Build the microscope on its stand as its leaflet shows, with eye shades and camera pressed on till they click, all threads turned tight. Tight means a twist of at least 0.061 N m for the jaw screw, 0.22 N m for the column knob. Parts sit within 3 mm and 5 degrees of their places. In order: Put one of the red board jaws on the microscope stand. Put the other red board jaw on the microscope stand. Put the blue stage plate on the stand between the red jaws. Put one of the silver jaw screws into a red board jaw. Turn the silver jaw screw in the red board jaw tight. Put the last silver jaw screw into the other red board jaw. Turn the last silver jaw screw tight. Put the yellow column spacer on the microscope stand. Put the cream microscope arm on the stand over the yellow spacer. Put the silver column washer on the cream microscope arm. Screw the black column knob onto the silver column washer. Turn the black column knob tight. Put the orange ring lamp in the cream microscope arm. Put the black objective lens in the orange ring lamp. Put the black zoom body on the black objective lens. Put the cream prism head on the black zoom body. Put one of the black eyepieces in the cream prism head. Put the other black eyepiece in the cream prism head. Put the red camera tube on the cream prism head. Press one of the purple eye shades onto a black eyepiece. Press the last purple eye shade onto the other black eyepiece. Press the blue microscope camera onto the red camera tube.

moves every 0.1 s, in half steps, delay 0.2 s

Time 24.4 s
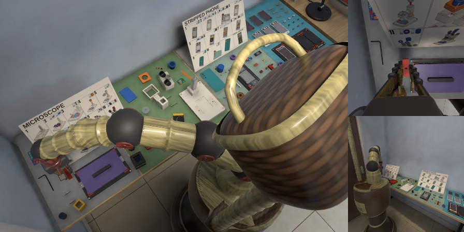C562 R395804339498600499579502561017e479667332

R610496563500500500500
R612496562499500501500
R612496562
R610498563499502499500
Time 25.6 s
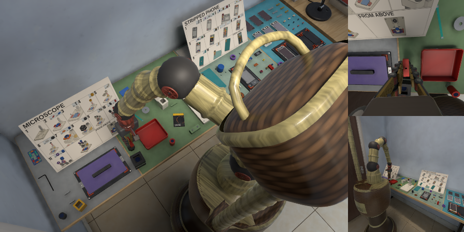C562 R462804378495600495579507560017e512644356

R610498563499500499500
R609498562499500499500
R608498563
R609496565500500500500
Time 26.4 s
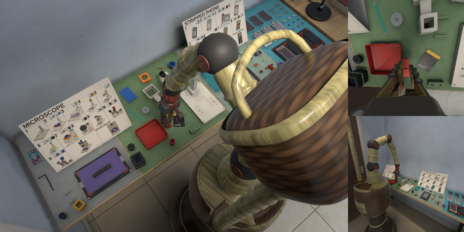C562 R506804404493599492579511560017e538640372

R607498566499500499500
R609500565500500500500
R606506562500500500500
R596514557
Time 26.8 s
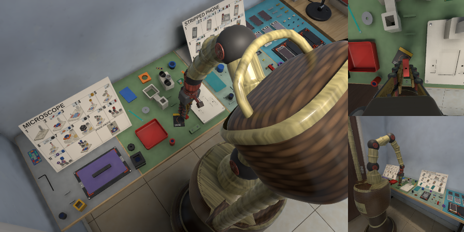C562 R528804417492599490580512559017e551641380

R566528537500500497500
R534536518
R508526503
hold
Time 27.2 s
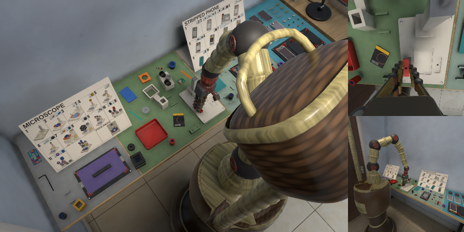C562 R543810426492599489580513559017e558646388

hold
hold
R501498499
hold
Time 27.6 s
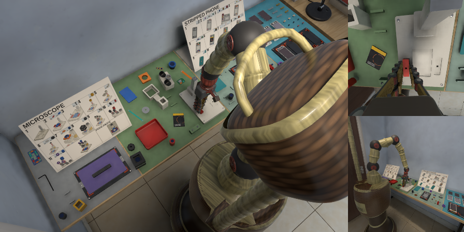C562 R543811426493599490580512559017e558647389

R499498499
R497498497
hold
hold
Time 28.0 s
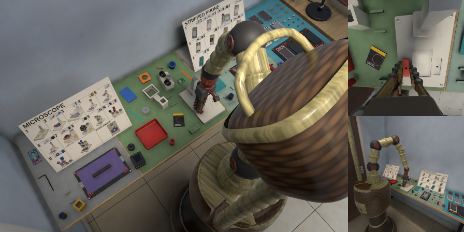C562 R543811426493599490580512559017e558647389

hold
R503498494
R506502494
R506504494
R503502497
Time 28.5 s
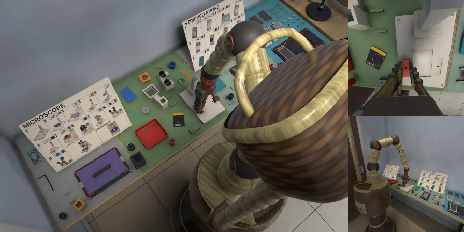C562 R543812426492599490580512559017e558648389

hold
R499498499
R499498501
R500496503501500499500
R501498501504500496500
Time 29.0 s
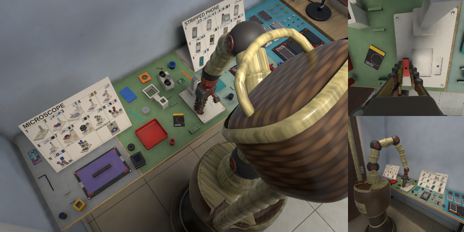C562 R543812425493599490580512559017e558648389

R501498499510500493500
R500500497513500490500
R500500497514500489500
R500502497510500493500
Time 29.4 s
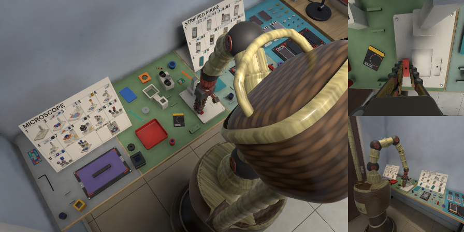C562 R543813426496600494580507560017e556647388

R500500497506500497500
hold
hold
hold
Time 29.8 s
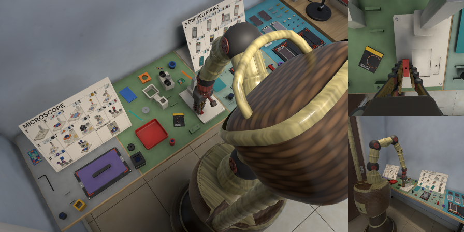C562 R543813425500600500580500560017e554647387

R501498499500500500510
hold
hold
hold
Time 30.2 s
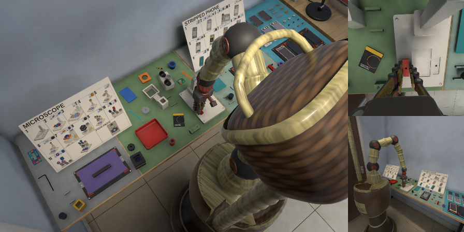C562 R543813425500600500580500560017e554647387

hold
hold
hold
hold
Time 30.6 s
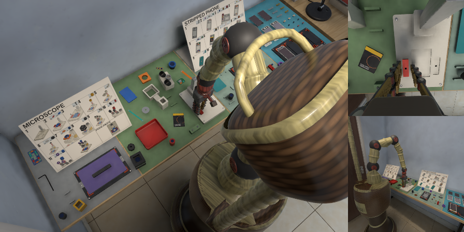C562 R543813425500600500580500560027e554647387

R500498497
hold
R500496494
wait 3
R504474499500502500540
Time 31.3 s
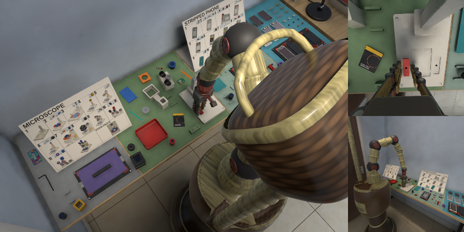C562 R543813425500600500580500560027e554647386

R513452505500506500540
R543446525500518500540
R573458544500528500540
R593476560500536500540
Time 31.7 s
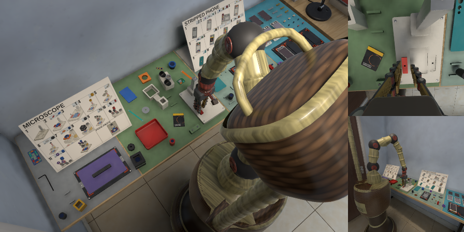C562 R546806427500600500583500555027e557642383

R599486566500540500540
R600494564499540499534
R600492567501540499500
R600494564501540499500
